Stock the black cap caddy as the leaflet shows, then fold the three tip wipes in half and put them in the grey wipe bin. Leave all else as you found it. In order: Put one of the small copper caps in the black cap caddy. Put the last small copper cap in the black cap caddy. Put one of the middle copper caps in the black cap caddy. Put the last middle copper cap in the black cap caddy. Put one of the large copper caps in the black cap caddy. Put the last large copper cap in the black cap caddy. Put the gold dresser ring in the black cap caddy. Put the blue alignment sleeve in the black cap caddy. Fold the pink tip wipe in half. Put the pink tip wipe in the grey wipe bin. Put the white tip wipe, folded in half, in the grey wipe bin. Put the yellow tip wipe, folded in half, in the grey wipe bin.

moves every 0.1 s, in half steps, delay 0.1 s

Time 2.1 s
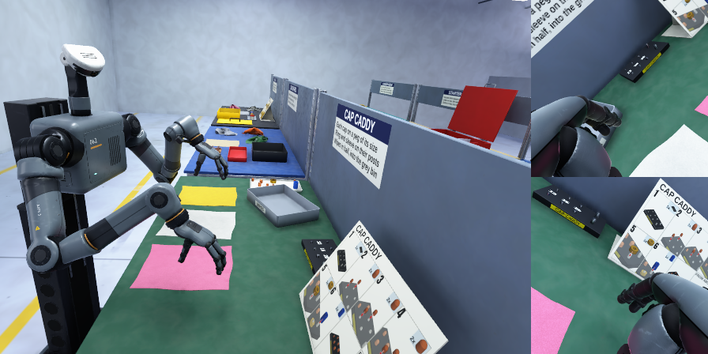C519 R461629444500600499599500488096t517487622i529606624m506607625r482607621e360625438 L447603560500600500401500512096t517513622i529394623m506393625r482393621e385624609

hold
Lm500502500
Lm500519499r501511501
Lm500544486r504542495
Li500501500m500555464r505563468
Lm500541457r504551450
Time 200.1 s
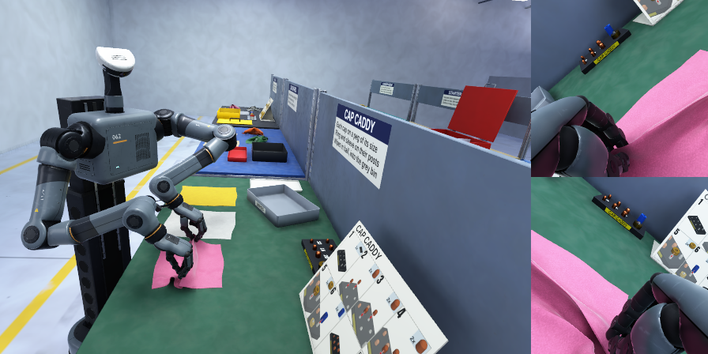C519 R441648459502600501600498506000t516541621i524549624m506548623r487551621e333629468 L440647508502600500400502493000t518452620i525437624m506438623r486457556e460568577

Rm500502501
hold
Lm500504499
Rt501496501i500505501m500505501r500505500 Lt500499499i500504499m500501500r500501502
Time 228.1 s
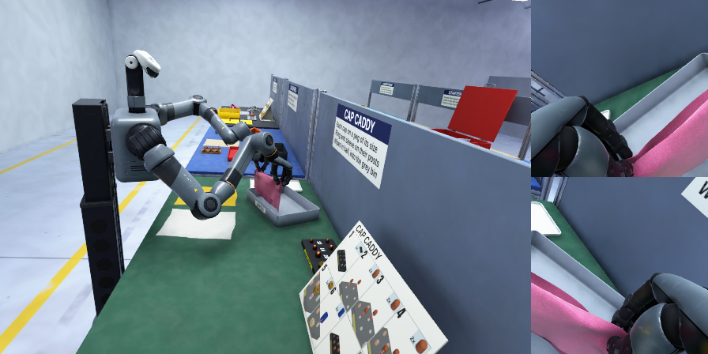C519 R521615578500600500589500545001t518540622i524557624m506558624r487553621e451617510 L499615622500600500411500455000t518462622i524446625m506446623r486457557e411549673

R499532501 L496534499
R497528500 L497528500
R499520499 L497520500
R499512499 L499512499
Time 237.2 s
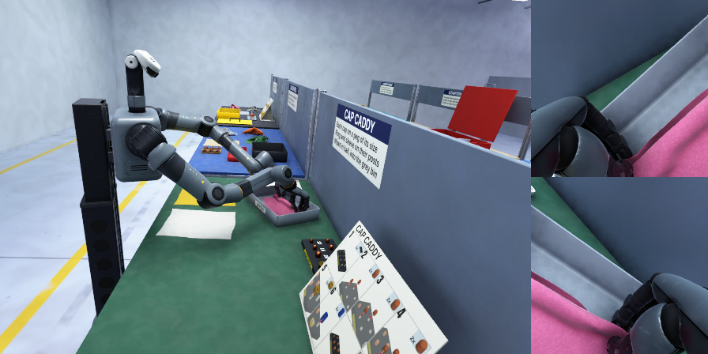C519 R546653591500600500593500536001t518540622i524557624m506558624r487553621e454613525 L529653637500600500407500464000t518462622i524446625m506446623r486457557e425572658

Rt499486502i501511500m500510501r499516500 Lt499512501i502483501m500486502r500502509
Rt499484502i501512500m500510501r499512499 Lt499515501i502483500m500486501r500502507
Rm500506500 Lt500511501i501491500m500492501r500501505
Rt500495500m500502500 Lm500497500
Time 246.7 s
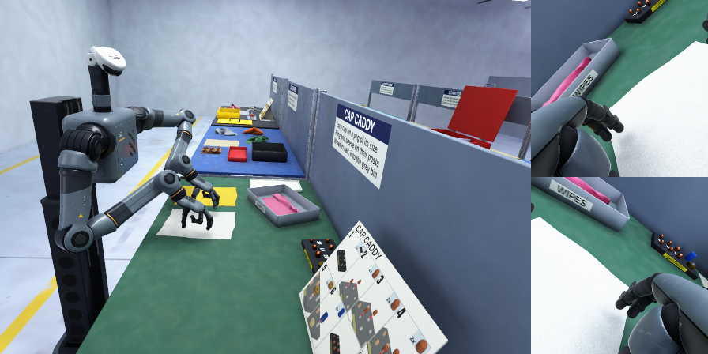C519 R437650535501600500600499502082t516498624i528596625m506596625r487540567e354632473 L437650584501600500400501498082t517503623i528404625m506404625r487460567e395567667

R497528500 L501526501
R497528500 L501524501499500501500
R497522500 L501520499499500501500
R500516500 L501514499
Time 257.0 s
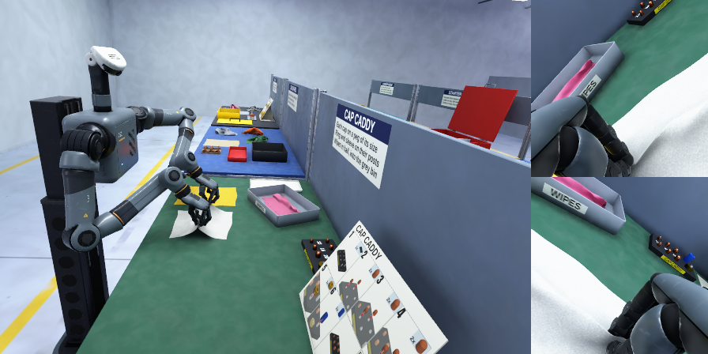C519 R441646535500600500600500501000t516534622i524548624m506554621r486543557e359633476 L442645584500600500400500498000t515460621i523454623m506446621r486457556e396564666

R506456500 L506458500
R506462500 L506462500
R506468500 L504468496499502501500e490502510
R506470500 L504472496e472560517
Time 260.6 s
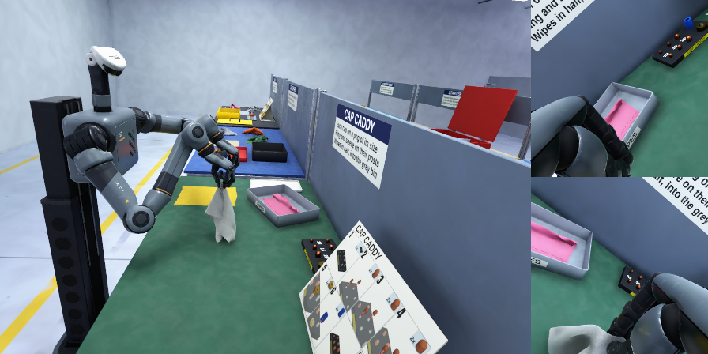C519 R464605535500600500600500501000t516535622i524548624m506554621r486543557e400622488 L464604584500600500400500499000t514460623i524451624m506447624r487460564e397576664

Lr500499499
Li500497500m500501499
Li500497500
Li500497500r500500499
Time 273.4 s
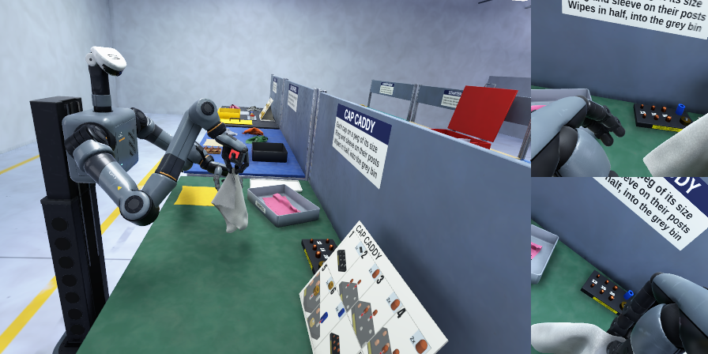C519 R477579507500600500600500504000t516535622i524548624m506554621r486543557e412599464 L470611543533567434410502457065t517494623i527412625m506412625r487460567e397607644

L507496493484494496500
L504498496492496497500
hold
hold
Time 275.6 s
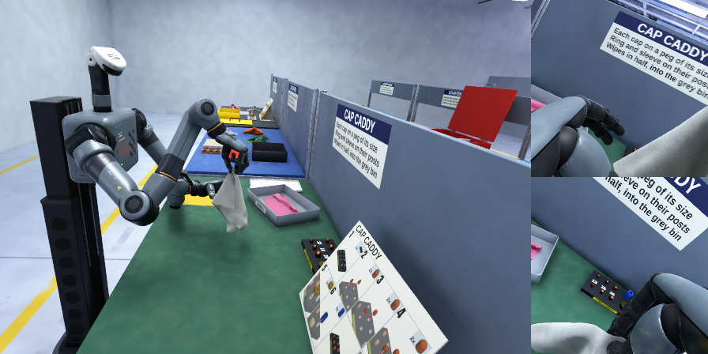C519 R477579507500600500600500504000t516535622i524548624m506554621r486543557e412599464 L471616532572530438431522431070t517497623i527410625m506410625r487460567e389623626

L527510482e514496477
L525506483e513494479
L520506486e511496483
L514504491
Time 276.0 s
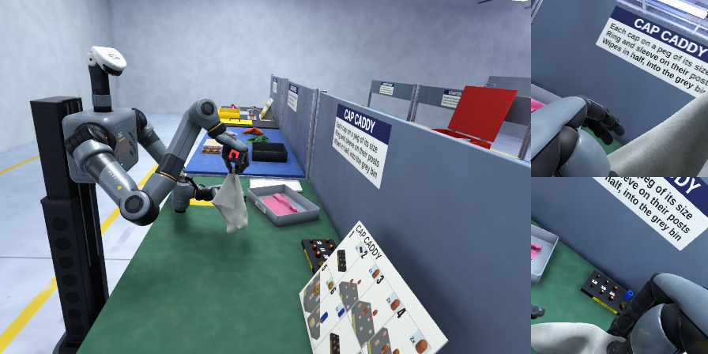C519 R477579507500600500600500504000t516535622i524548624m506554621r486543557e412599464 L477618528572530438431522431070t517497623i527410625m506410625r487460567e392621621

L508502494
hold
L500500500
hold
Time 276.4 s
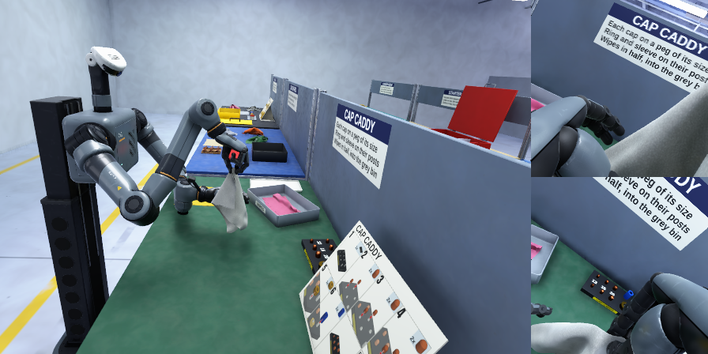C519 R477579507500600500600500504000t516535622i524548624m506554621r486543557e412599464 L479619526572530438431522431070t517497623i527410625m506410625r487460567e394621619

hold
Lt500494500i500505500m500505500
hold
Lm500505500
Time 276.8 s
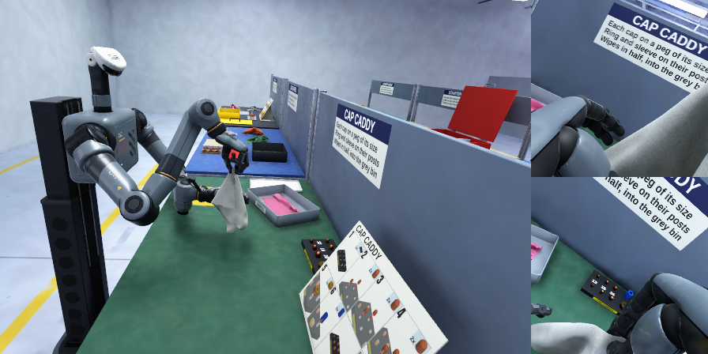C519 R477579507500600500600500504000t516535622i524548624m506554621r486543557e412599464 L479619526572530438431522431065t517494623i527413625m506413625r487460567e394621619

Lt500495500i500505500m500505500
Lt500495500m500505500
Li500505500m500505500
Lt500496500i500505500m500505500
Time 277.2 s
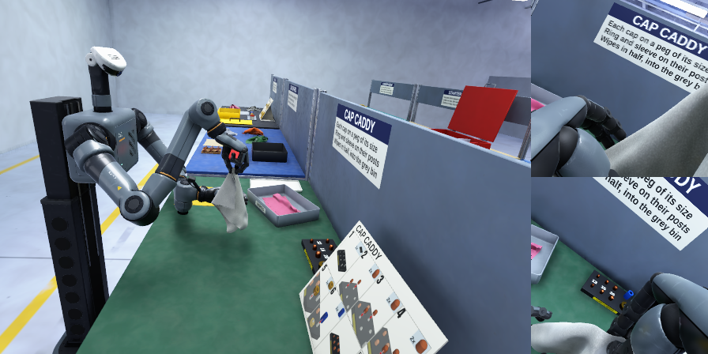C519 R477579507500600500600500504000t516535622i524548624m506554621r486543557e412599464 L479619526572530438431522431053t517488623i527418625m506419625r487460567e394621619

Lt500496500i500505500m500505500
Lt500496500i500505500m500505500
Lt500496500i500505500m500505500
Lt500496500i499505500m500505500
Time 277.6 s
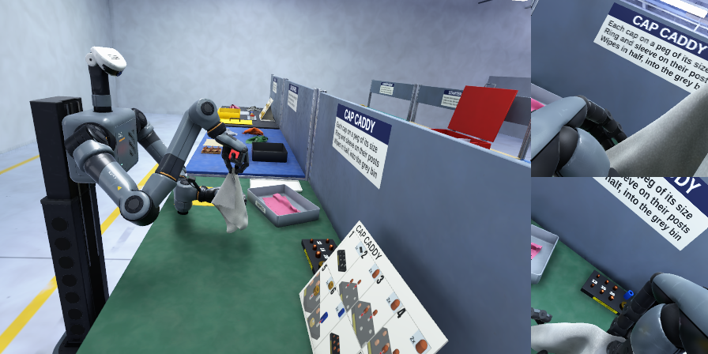C519 R477579507500600500600500504000t516535622i524548624m506554621r486543557e412599464 L479619526572530438431522431042t517483623i526424625m506425625r487460567e394621619

Lt500496500i499505500m500505500
Lt500496500i499505500m500505500
Lt500496500i499506500m500505500
Lt500496500i499506500m500505500
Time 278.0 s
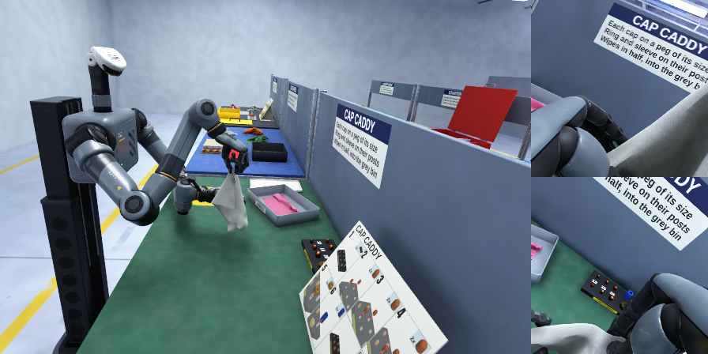C519 R477579507500600500600500504000t516535622i524548624m506554621r486543557e412599464 L479619526572530438431522431032t517479624i526431625m506431625r487460567e394621619

Lt500496500i499506500m500505500
Lt500496500i499506500m500505500
Lt500496500i499506500m500506500
Lt500495500i499506500m500506500
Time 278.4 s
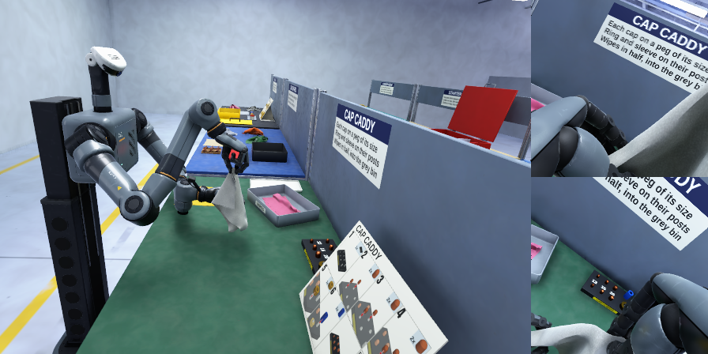C519 R477579507500600500600500504000t516535622i524548624m506554621r486543557e412599464 L479619526572530438431522431020t517474624i525438625m506437625r487460567e394621619

Lt500495500i499506500m500506500
Lt500495500i499507500m500506500
Lt500495500i499507500m500506500
Lt500495500i499507499m500506500
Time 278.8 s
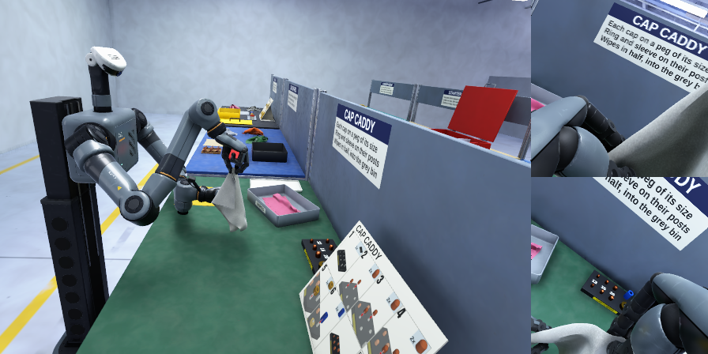C519 R477579507500600500600500504000t516535622i524548624m506554621r486543557e412599464 L479619526572530438431522431007t517469624i524446625m506445625r487460567e394621619

Lt500495500i500506499m500506500
Lt500495500m500505500
Lt500494500m500504499
Lt500492499
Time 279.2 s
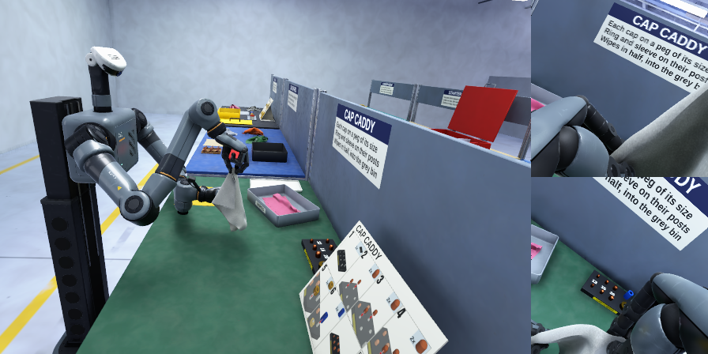C519 R477579507500600500600500504000t516535622i524548624m506554621r486543557e412599464 L479619526572530438431522431000t517466624i524450625m506451626r487460567e394621619

Lt501486496i499507498m500507496r500500499
Lt503475490i499513495m500512493r500500497
Lt504466484i498519492m500517490
Lm500516490r500500497
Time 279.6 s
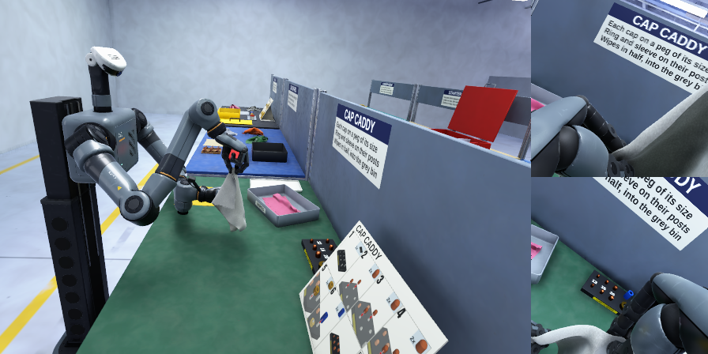C519 R477579507500600500600500504000t516535622i524548624m506554621r486543557e412599464 L479619526572530438431522431000t517464625i524450625m506452625r487460565e394621619

Lr500500497
Lr500500497
Lr500500497
Lr500500497
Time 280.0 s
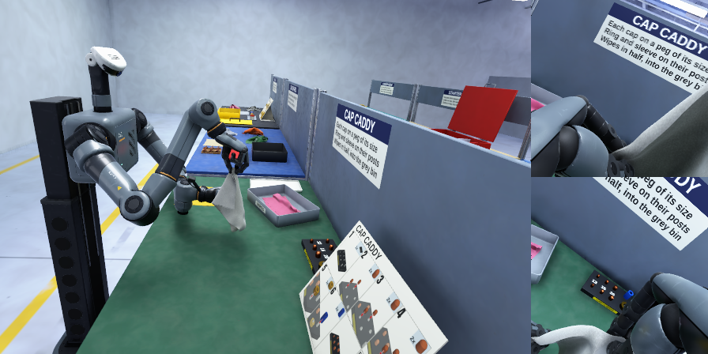C519 R477579507500600500600500504000t516535622i524548624m506554621r486543557e412599464 L479619526572530438431522431000t517464624i524450625m506452625r487460561e394621619

hold
Lr500499497
hold
hold
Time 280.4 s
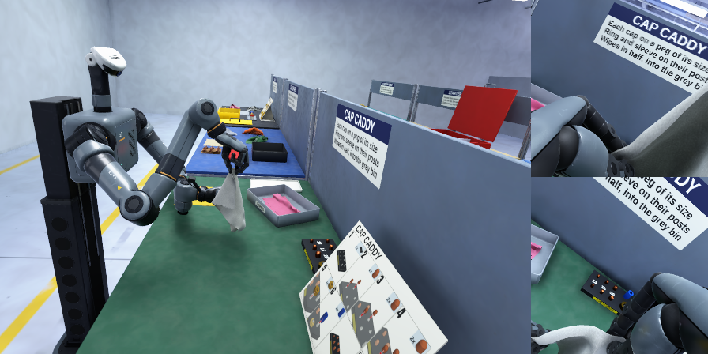C519 R477579507500600500600500504000t516535622i524548624m506554621r486543557e412599464 L479619526572530438431522431000t517464624i524450625m506452625r487459558e394621619

R501500501e499494493 L500498503501500501500r500499499
Re497490486 L500498508504502504500
R503502503 L503498517510504507500r500499499
R506506506500498500500e497492486 L504496524514506508500
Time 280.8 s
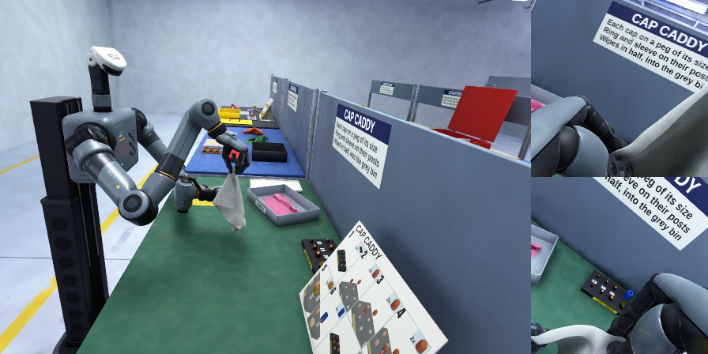C519 R478579507500600500600500503000t516535622i524548624m506554621r486543557e412598462 L479619527571533438430522432000t517464624i524450625m506452625r487458557e394621620

R509510506e494488483 L504490533517506511500
R510512507500498500500e494490486 L504490538521508515500
R509512508e496492487 L504488538523510517500
R509514508501496499500e496494487 L506488540523510517500
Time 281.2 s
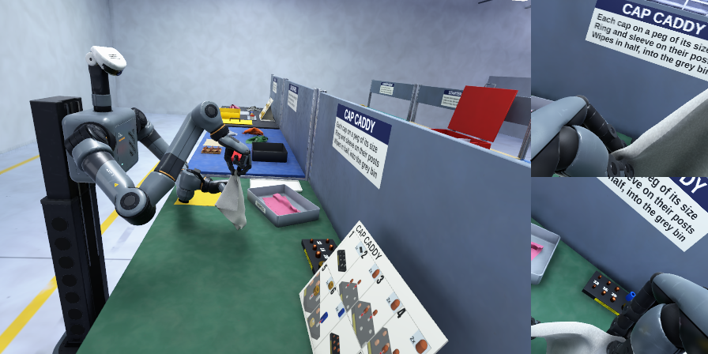C519 R479582508500600500600500505000t516535622i524548624m506554621r486543557e411596459 L480618535563549440424524439000t517464624i524450625m506452625r486458556e394618627

R511514508e497492489 L506488540524508515500
R511516508500498500500e499492493 L504486538524508515500
R510514510500498500500e497492492 L506486537523508517500
R509516511500496500500e497492492 L506486537524508518500
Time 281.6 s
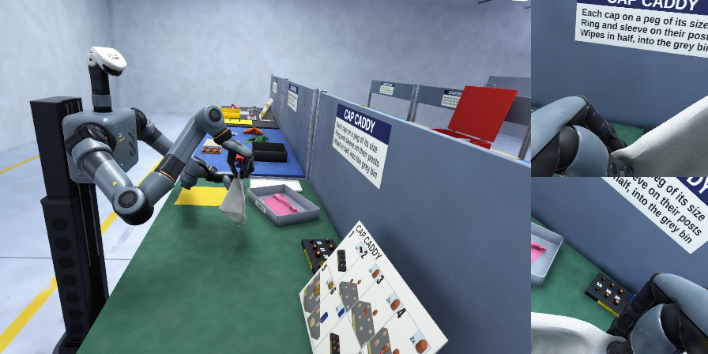C519 R482585510500600500600500507000t516535622i524548624m506554621r486543557e410595457 L481616544552566446417524449000t517464624i524450625m506452625r486458556e397612636

R510518513e499498496 L504484535524510518500
R511518511 L506484534523510517500
R511518511501498499500 L506484534524508515500
R509520514501496499500 L506484534524508515500
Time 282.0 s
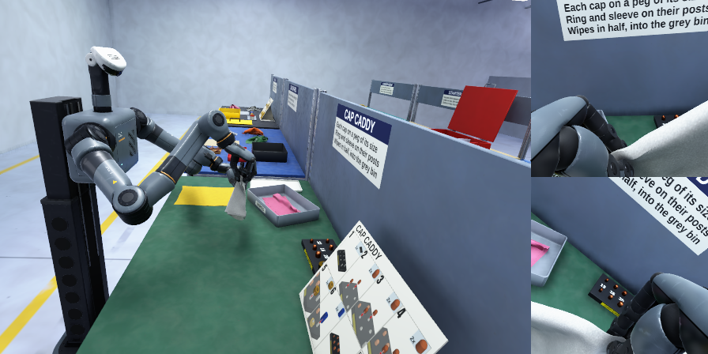C519 R484589513500600500600500509000t516535622i524548624m506554621r486543557e410594456 L481613552539581456411521459000t517464624i524450625m506452625r486458556e401605641

R509520514500496500500 L506482531523510517500
R510520516 L504482530523510517500
R511520517500498500500 L507482530523508517500
R510522516500498500500 L507482530524508518500e523456506
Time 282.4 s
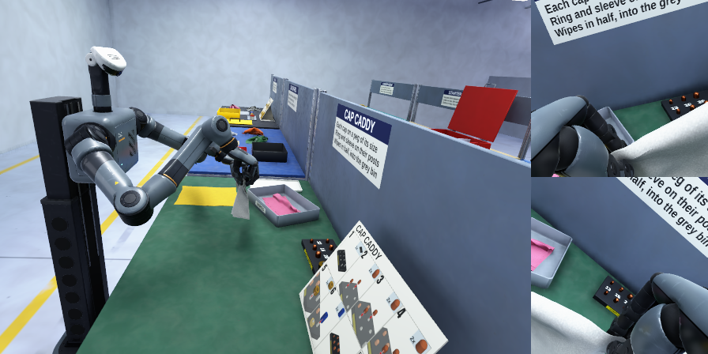C519 R486594516500600500599500511000t516535622i524548624m506554621r486543557e410595458 L482610559525592469406516469000t517464624i524450625m506452625r486458556e405597644

R510522518500498500500 L506482528526510517500e523454503
R510522518500498500500 L506482525524510515500
R509522520501496499500 L506480525523508517500
R509522520 L506480525523508517500
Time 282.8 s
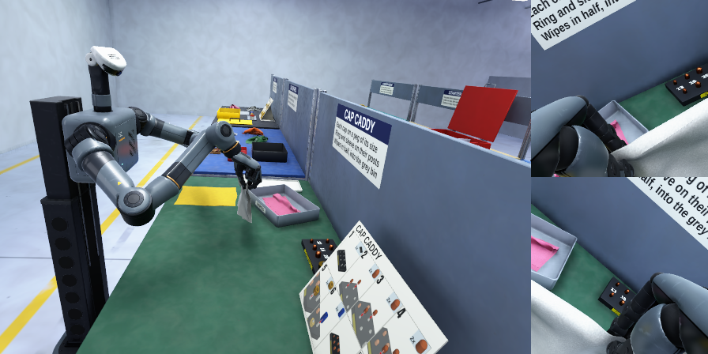C519 R489599520500600500599500513000t516535622i524548624m506554621r486543557e411596460 L483607566511598485403508478000t517464624i524450625m506452625r486458556e409588645

R509518517500498500500 L506484520520508514500
R506514514 L506488514516506510500
R503510511 L503492508510504507500
R501506507 L500496506504502504500
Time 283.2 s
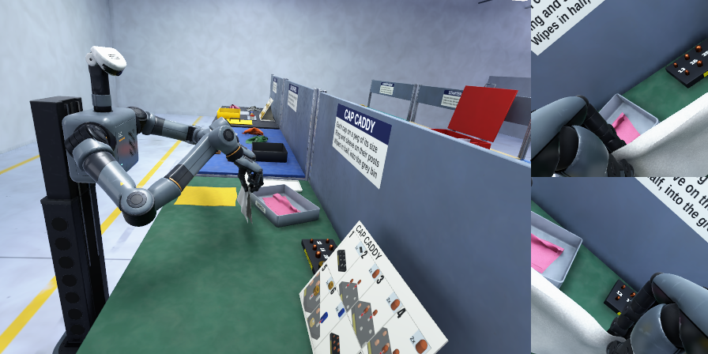C519 R490603524500600500599500515000t516535622i524548624m506554621r486543557e412598462 L484604570501600499401501484000t517464624i524450625m506452625r486458556e413582643

L500498503503500503500
hold
hold
hold
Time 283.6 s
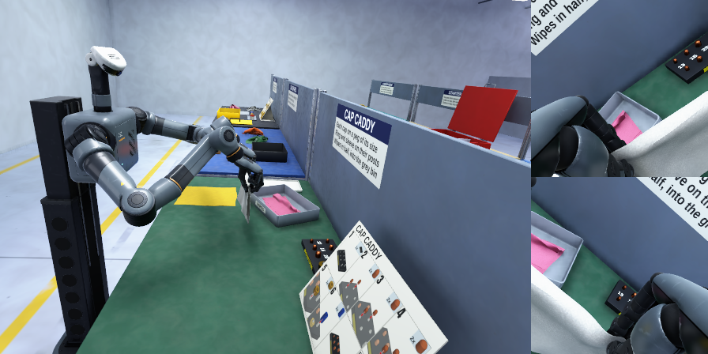C519 R491603525500600500599500515000t516535622i524548624m506554621r486543557e412598462 L484603571499600500401499484000t517464624i524450625m506452625r486458556e414581643

hold
hold
hold
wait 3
B503500505
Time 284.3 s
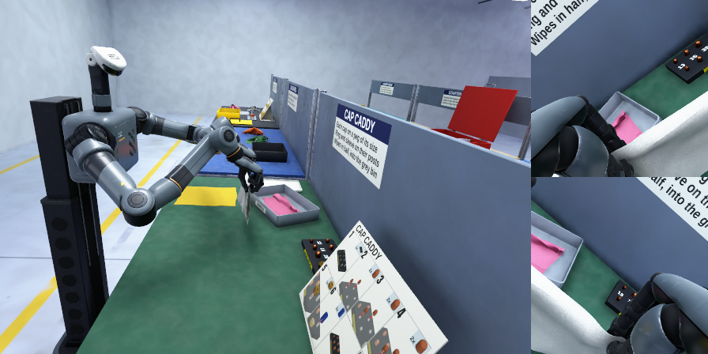C519 R491603525500600500599500515000t516535622i524548624m506554621r486543557e412598462 L484603571499600500401499484000t517464624i524450625m506452625r486458556e414581643

B512500518
B525501534
R509504508499498501500 L507504510 B535501545
B541501550
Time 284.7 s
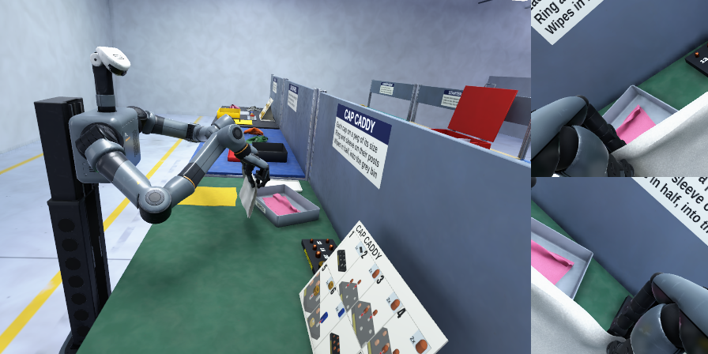C519 R499602539501600501597499524000t516535622i524548624m506554621r486543557e423598469 L488602584500600501403500475000t517464624i524450625m506452625r486458556e413581648

B543501553
B540501552
B533501544
B522500530
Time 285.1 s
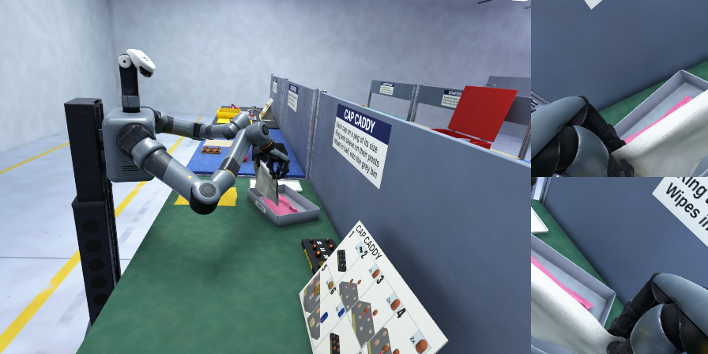C519 R518603571499600500592501540000t516535622i524548624m506554621r486543557e454598488 L499604614499600500409499460000t517464624i524450625m506452625r486458556e413581664

B510499511
R496496490 L496496490
hold
L497496494501500499500
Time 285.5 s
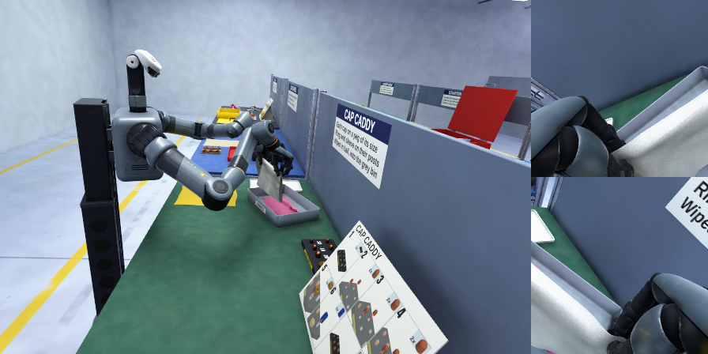C519 R521603577500600500590500543000t516535622i524548624m506554621r486543557e464598495 L501603619499600500410499457000t517464624i524450625m506452625r486458556e413581668

hold
hold
R500502503
hold
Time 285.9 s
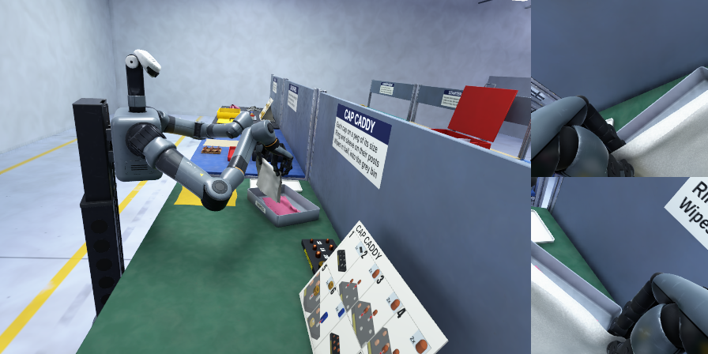C519 R521603578500600500590500543000t516535622i524548624m506554621r486543557e463598495 L501603620500600500410500457000t517464624i524450625m506452625r486458556e413581668

hold
hold
B500500500
hold
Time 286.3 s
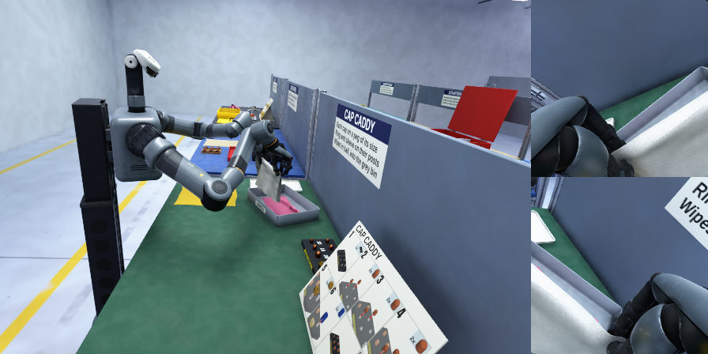C519 R521603577500600500590500543000t516535622i524548624m506554621r486543557e463598495 L501603620500600500410500456000t517464624i524450625m506452625r486458556e413581668

hold
hold
hold
hold
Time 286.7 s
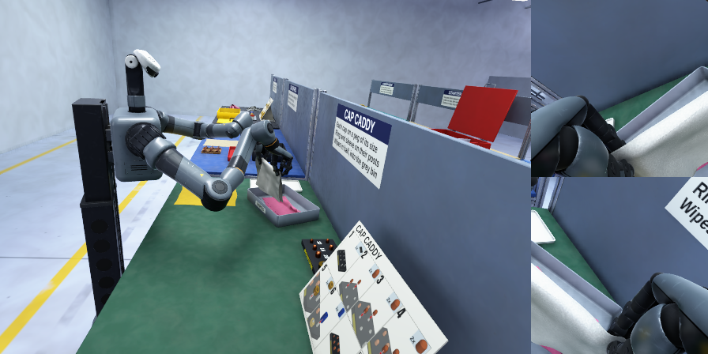C519 R521603577500600500590500543000t516535622i524548624m506554621r486543557e463598495 L501603619500600500410500456000t517464624i524450625m506452625r486458556e413581668

hold
hold
R500502500 L500502500
R500506500 L500508500
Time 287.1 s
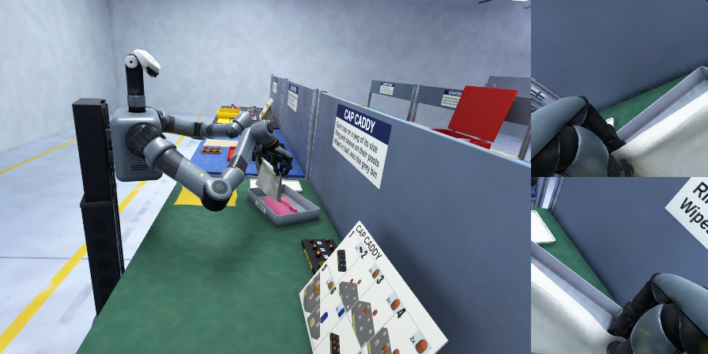C519 R521603578500600500590500543000t516535622i524548624m506554621r486543557e463598495 L501603620500600500410500456000t517464624i524450625m506452625r486458556e413581668

R500514500 L497516500
R500520503 L496520501
R500526503500498500500 L497526503
R501528501 L499530501500498500500
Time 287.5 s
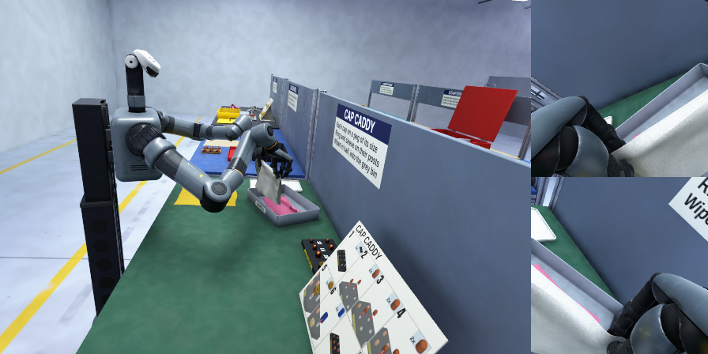C519 R521607578500600500590500544000t516535622i524548624m506554621r486543557e463599495 L500607620500600500410500456000t517464624i524450625m506452625r486458556e412582668

R501530501 L497530500
R500530500500498500500 L497530500
R500530500 L499532501
R501530501 L500532500499498499500
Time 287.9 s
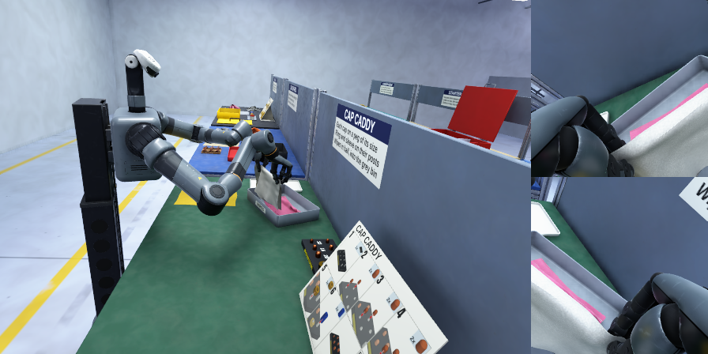C519 R521613578500600500589500545000t516535622i524548624m506554621r486543557e461602494 L500614620500600500410500456000t517464624i524450625m506452625r486458556e411585668

R501530501 L500530500
R501530501 L499530501
R504528501 L500530500
R507526504 L500532500
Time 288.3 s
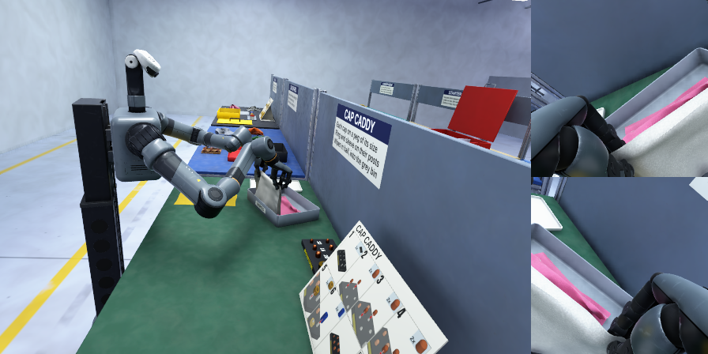C519 R522620579500600500589500545000t516535622i524548624m506554621r486543557e459604493 L500621620500600500411500455000t517464624i524450625m506452625r486458556e409588668

R513522507500498500500 L501530501
R521516510 L506526503e500500500
R524512513501498499500 L513522507500498500500e504496499
R524510513 L521518513e507502493
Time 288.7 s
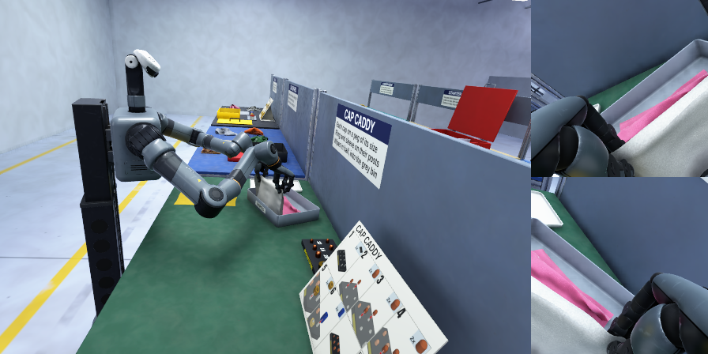C519 R525625580499600500589501546000t516535622i524548624m506554621r486543557e459605495 L501627620500600500411500455000t517464624i524450625m506452625r486458556e408590668

R524510513499498499500 L525514511
R524512510 L524512513500498500500
R523514511500498500500 L524512513
R523514511 L524514513500498500500
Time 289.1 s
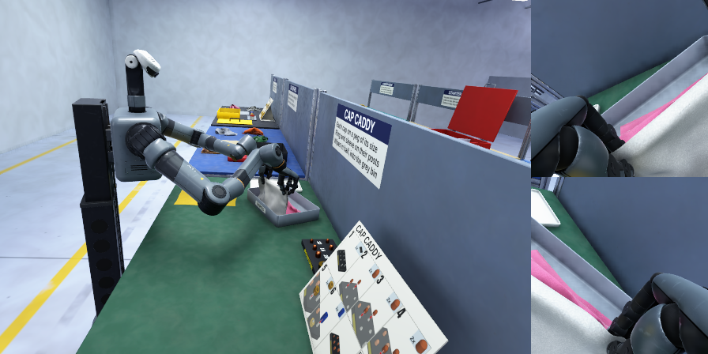C519 R531627583500600499588500547000t516535622i524548624m506554621r486543557e461604499 L507630623500600500412500453000t517464624i524450625m506452625r486458556e410591666

R523514511501498499500 L524516513
R523516511501498499500 L521516513500498497500
R521518510 L521516510500496497500
R520518511500498500500 L520518511
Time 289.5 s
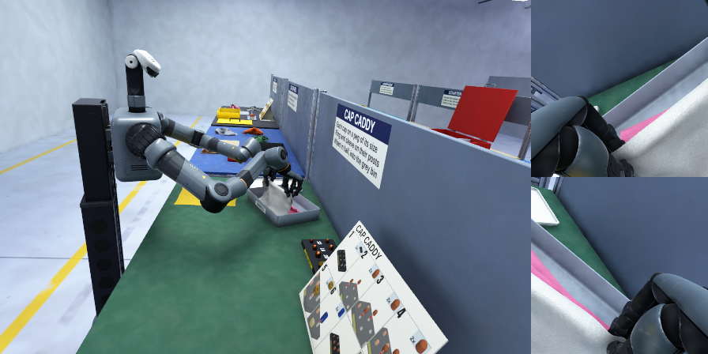C519 R536631586500600500587500549000t516535622i524548624m506554621r486543557e462603502 L512634626500600500412500452000t517464624i524450625m506452625r486458556e412591664

R517516508 L518516510500498500500
R513516507 L514514508
R509512506 L510510504
R506506503 L506506503
